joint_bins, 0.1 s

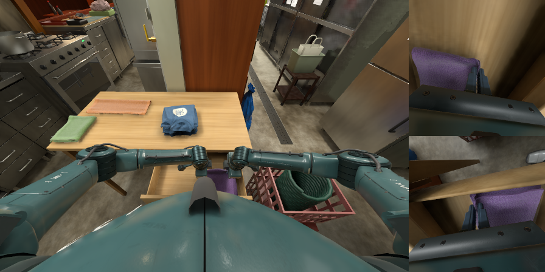R joints 54 34 -95 93 45 -60 -17, 430 -123 714, 22 7 -97, -98 1 -22, 7. L joints 54 15 -96 83 44 -66 -10, 431 7 716, 22 -7 -97, 98 2 22, 4. Torso joints 424. Base. Head 0 49. Camera 107 0 1349, 66 0 -75, 0 -100 0

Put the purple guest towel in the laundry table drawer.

128 128 128 127 128 128 128 15 128 128 128 128 128 128 128 8 128 128 128 128 128 128
